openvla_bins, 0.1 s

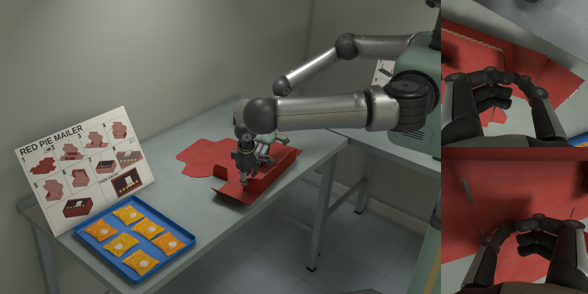R 156 63 1888, -22 95 24, -49 10 -86, 0, tips 0 1 143, 23 11 108, 0 11 108, -23 11 108. L 92 123 1708, 4 76 65, -36 62 -70, 0, tips 0 1 146, 23 -11 108, 0 -11 108, -23 -11 108. Base. Camera 1051, 2 -85 -52

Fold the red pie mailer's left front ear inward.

128 128 128 128 128 128 51 128 128 128 128 128 128 128 128 128 128 128 128 129 126 132 128 135 133 0 128 127 128 128 128 128 128 128 128 128 128 128 128 128 128
